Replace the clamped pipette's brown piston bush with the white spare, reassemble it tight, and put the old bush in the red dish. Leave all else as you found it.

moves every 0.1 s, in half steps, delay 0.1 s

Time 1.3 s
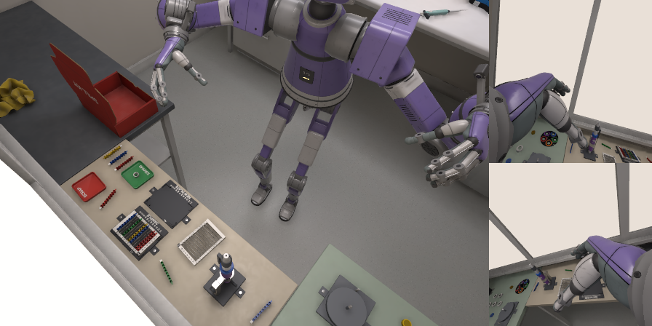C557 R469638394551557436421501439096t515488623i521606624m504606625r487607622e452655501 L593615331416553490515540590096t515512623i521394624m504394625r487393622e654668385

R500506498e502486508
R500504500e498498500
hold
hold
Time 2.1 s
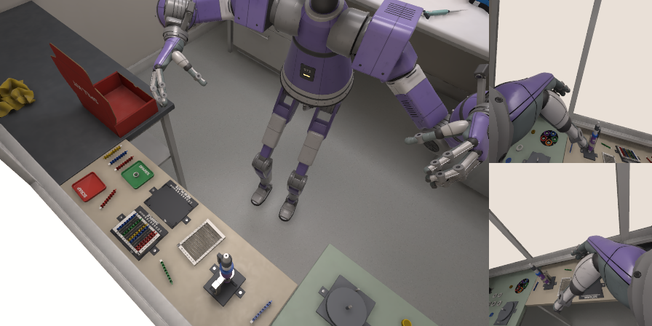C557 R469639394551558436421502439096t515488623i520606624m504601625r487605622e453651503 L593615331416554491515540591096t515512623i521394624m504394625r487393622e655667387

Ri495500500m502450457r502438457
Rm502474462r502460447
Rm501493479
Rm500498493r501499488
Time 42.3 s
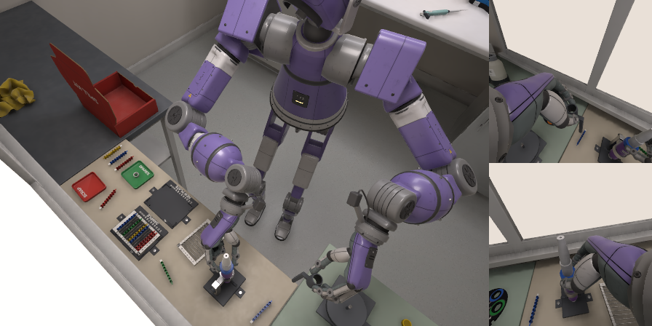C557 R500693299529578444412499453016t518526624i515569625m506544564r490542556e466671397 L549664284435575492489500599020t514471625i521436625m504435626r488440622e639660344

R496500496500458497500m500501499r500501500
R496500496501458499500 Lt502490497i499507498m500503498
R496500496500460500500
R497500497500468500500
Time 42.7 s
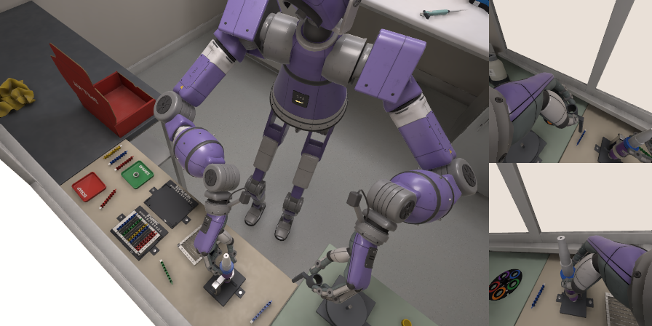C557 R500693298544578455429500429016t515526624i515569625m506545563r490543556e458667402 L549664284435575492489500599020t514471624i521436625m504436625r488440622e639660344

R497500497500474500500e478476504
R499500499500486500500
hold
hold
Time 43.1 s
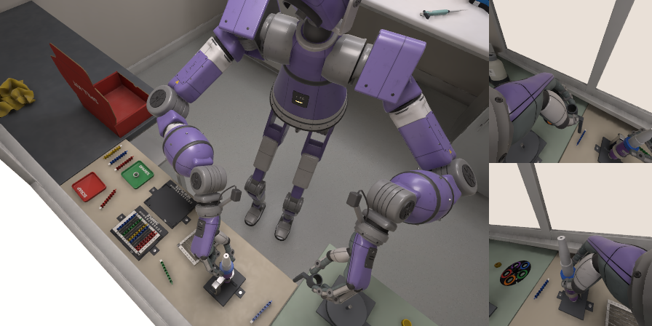C557 R499693298551578463441500419016t515526624i515569625m506545563r490543556e454662403 L549664284435575493489500599020t515471624i521436625m504436625r488440622e639660344

R499502499501478499500t500528489i505470489
R498502496501456499500t500512497i501488497
R500502494500446500500t501500500i499500500
R500500494500444500500
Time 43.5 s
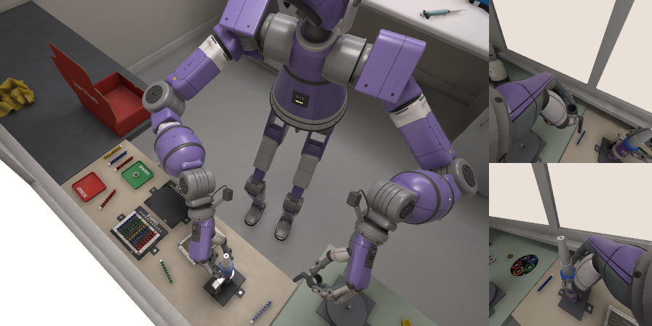C557 R499693298559578477463500407018t515525624i515571625m506545563r490543556e451656402 L549664284435575492489500599020t515471624i521436625m504436625r488440622e639660344

R498500493502442501500t500505500m500499512r500497510
R498500493500438500500t499512498i501492498m500499510r500497509
R499500492500436500500t500518496i502486497m500500504r500499504
R501498493499438499500t500520495i502484496m500500497r500500497
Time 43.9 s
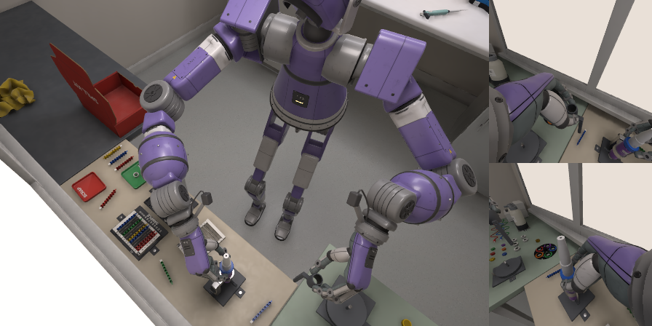C557 R499693298563578500499501400017t516525625i515571625m506543572r490540564e453652396 L549664284435575492489500599020t515471624i521436625m504436625r488440622e639660344

R504496493499442499500t499520495r500500497
R504498496499454499500t500511498i501492499m500500499r500500499 Lt503490498m501502500
R504498498500472500500t500501500i500499500m500500502r500500502
R501498501500498500500t500499500i500501500
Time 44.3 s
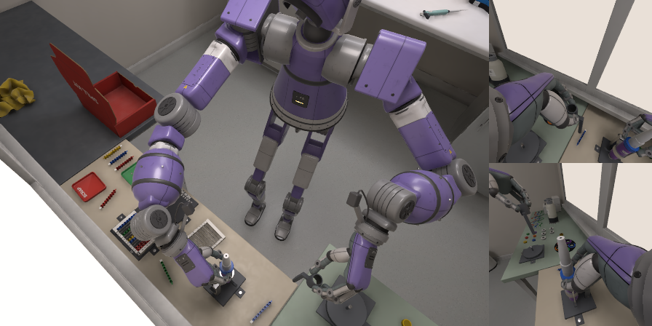C557 R499693297559577522535500406017t515525625i515570625m506543569r490540561e465650382 L549664284435575492489500599020t515471624i521435625m504436625r488440622e639660344

R500500503500528503500t500498500i500501500r500500502
R498502506500548503500t501499500i500502500
R499500510500558500500t501498500i500503500e431508572
R501500508499560499500t501497500i500504500e440490562
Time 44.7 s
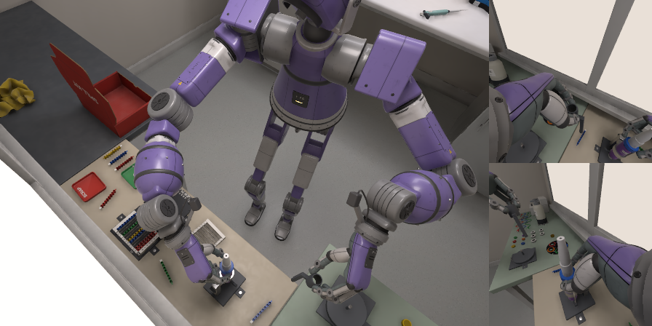C557 R499693297561578509514500401021t515522625i515573625m506543571r490540564e459652388 L549664284435575493489500599020t516471625i521435625m505436625r488440622e639660344

R503500508499558499500t500496500i500502500m500500501r500500501e456488549 Lt500489497
R506500508500556497500t499497499m500500502e477510538
R505500507500558497500m500500503r500500502e493528529
R503500505501560499500e508542521
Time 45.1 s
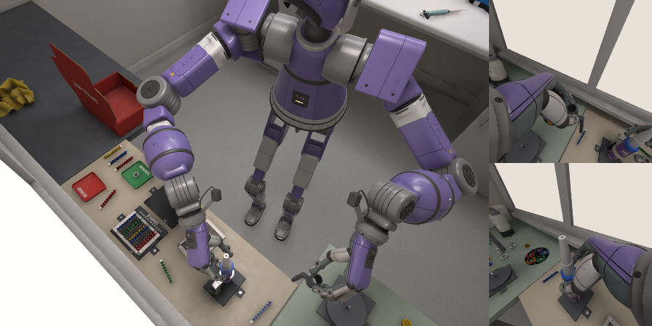C557 R499693298560578483473500404026t515518625i515575625m506543572r490540564e450652399 L549665284435575493489500599020t515471624i521435625m505435625r488440622e639660344

R504498504500572500500
R504500504500584500500
R506498502499592501500t500501500e566558470
R506498502499594501500
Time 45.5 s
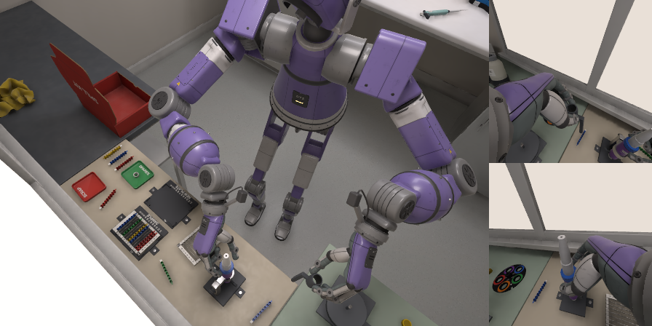C557 R500693299543578454427501432027t515518624i515575625m506543574r490540566e455663402 L549664284435575493489500599020t515471624i521435625m505435625r488440622e639660344

R509500502500594500500e598534434
R510502501500594500500e604512424
R511502499501594501500e615496420
R511500499501592501500t500502500i500498500e621486426
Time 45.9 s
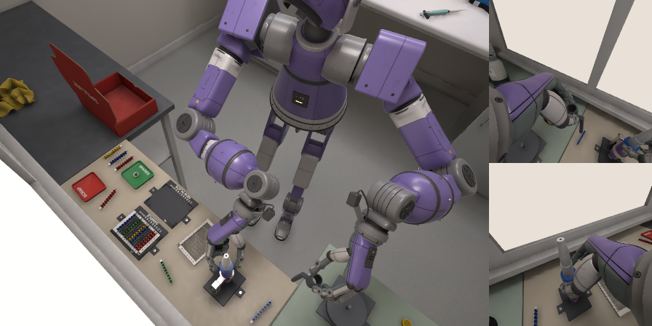C557 R500692298505577436400501493026t515519624i515575625m506543574r490540566e474670390 L549664284435575492489500599020t515471624i521435625m505435625r488440622e639660344

R510500501501574501500t500504500i500495500e601478443
R507498498501552501500t500504500e590492467
R503500500501538501500t500504500i500495500e594514490
R503506503503522500500t500504500i500496500
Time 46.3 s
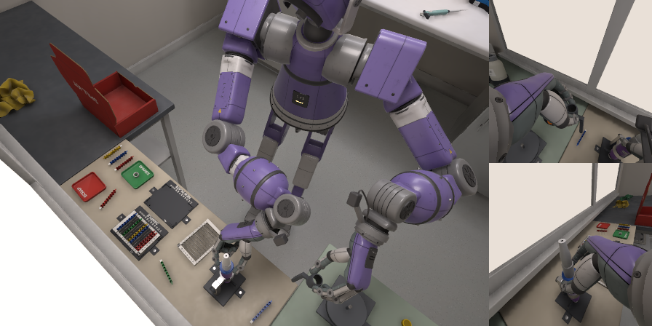C557 R500692298475577441408501540020t515522624i515571625m506543574r490540566e495667378 L549664284435575492489500599020t515471624i521435625m505435625r488440622e639660344

R502504504503502500500t500501500i500499500
R496502502502478501500t500506499i501493498m500500499r500500499e458506511
R493502502501456501500t500512497i501487496m500500497r500500497e416506522
R493502502500436500500t501515496i502484496e392508538
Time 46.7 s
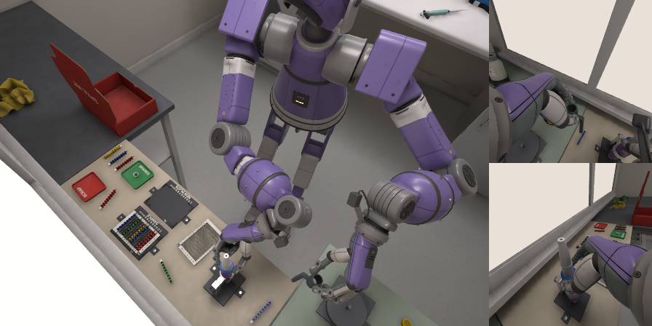C557 R500692298477577441407500536019t516523624i516570625m506543573r490540565e499670379 L549664284435575493489500599020t515471624i521435625m505435625r488440622e639660344

R493502502501424499500t500515496i501486497m500500497r500500497 Lt502490497m500503499
R492502503501418499500i502486497m500500497r500500497
R490500502500416500500m500500497
R492500501500416500500m500500497r500500497
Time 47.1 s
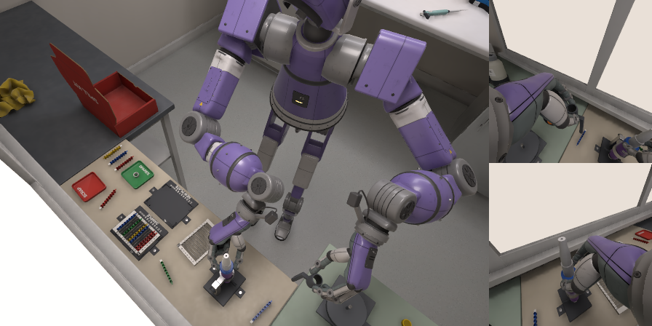C557 R500693298511578438402500482017t517524624i515569625m507543569r490540561e477672389 L549664284435575493489500599020t516471624i521435625m504436625r488440622e639660344

R491500498500418500500
R493500496501418499500i502485496m500500497r500501497
R493500496501416499500e428448533
R493500496501418499500e441436515
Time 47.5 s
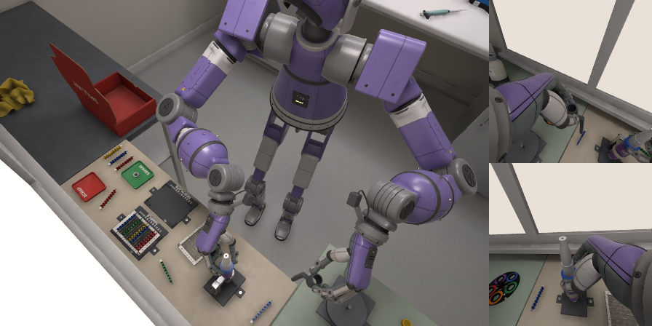C557 R500693298544578455429500430017t517525624i516570625m507544565r490541558e460667401 L549664284435575493489500599020t516471624i521435625m504436625r488440622e639660344

R494500495500422500500t498513497m500501498r500501499e456434499
R494500495499430499500
R494500495499438499500
R494500492500438500500t499511498m500501499r500501499
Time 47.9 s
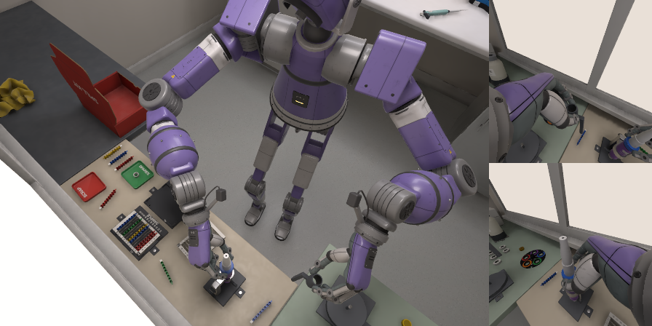C557 R500693298561578487480500402017t516526624i516570625m507544563r490542556e451653399 L549665284435575493489500599020t516471624i521435625m504436625r488440622e639660344

R495500490500438500500
R497500492500436500500
R498500493500440500500t499513497i501484496
R500498494499448499500t499510497i500488497
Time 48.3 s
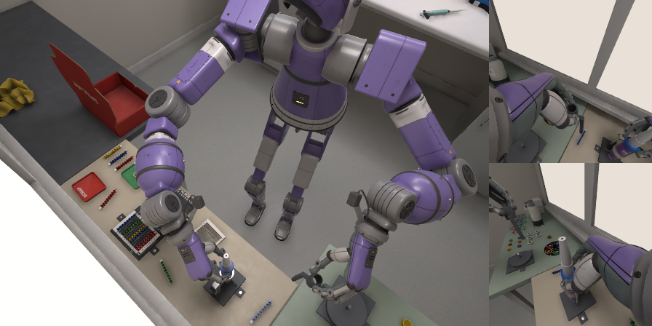C557 R499693297561578512519500402018t516525624i516570625m506545563r490543556e457652391 L549664284435575492489500599020t516471624i521435625m504436625r488440622e639660344

R500498497499470499500t499504499i500496499
R500500500500486500500t500499500i501501500
R499500501500494500500t500499500i501502500
Rt500498500i501501500
